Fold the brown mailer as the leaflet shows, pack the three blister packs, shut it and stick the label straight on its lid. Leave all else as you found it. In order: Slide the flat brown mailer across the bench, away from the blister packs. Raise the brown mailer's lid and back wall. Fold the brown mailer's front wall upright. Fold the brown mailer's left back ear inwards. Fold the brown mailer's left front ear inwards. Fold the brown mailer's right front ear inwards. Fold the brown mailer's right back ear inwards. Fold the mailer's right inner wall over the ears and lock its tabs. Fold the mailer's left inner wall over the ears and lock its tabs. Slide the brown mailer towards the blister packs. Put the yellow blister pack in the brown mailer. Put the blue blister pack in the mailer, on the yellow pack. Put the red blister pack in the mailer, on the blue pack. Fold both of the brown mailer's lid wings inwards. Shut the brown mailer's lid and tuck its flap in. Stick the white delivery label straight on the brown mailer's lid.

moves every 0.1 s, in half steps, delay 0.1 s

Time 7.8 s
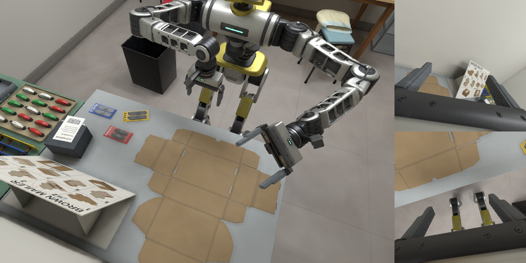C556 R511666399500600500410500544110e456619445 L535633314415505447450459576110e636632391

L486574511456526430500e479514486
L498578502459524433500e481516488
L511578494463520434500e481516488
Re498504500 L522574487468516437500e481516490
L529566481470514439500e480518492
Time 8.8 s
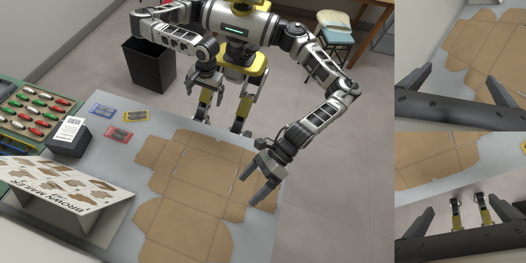C556 R511666399500600500410500544110e456619444 L542670310444568452498557582110e626642386

L543528480491504461500e487510497
L539524483493502467500e489508496
L536520486494500471500e491510498
L530514489495500477500e494510499
L525512493496500480500e496504499
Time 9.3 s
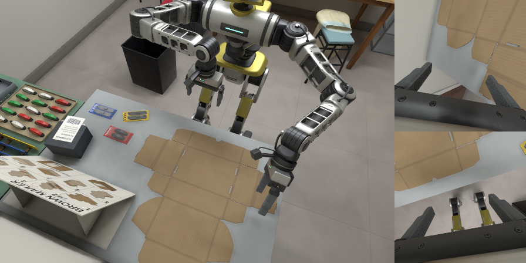C556 R511666399500600500410500544110e456619444 L554678305469578446522561576110e623645385

L519508494497498486500e496504499
L514504497498498490500e496506499
L508502498e500500500
Le500500500
hold
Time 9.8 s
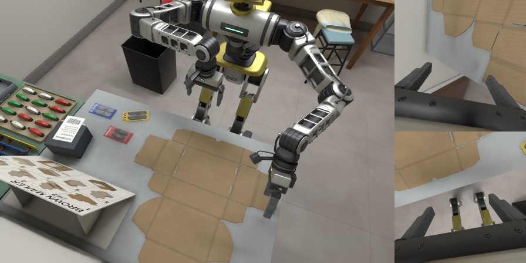C556 R511666399500600500410500544110e456619444 L559680304478580444529560574110e622646385

hold
hold
R500504500 L500504500
R500516500e500512500 L500516500e500514500
R500532500e500528500 L500532500e500530500
R500542500e500538500 L500542500e500540500
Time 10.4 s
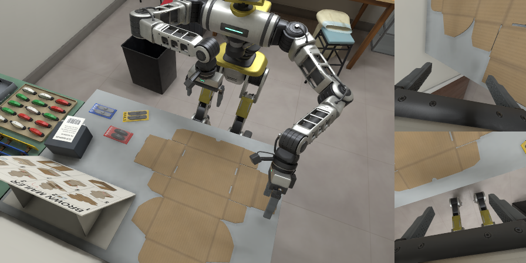C556 R511667399500600500410500544110e456620444 L559681304478580444528560574110e622647385

R500542500e500540500 L500542500e500540500
R500536500e500538500 L500536500e500538500
R500524500e500528502 L500522500e498528498
L500508500
hold
